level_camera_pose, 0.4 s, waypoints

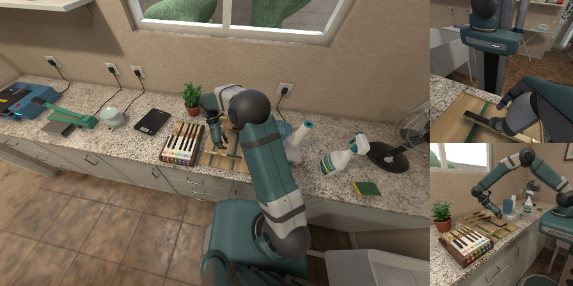R 57 629 414, 52 85 -3, -26 12 -96, 8, tips 15 30 124, 16 64 125, 6 43 74. Base. Head 10 56. Camera 757, 0 83 56, 100 0 0
R514657353552585497474512404008t500500500i500500500m500500500 B500500500 E500500

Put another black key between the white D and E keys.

R518667350552585489478501402009t501500500i500499500
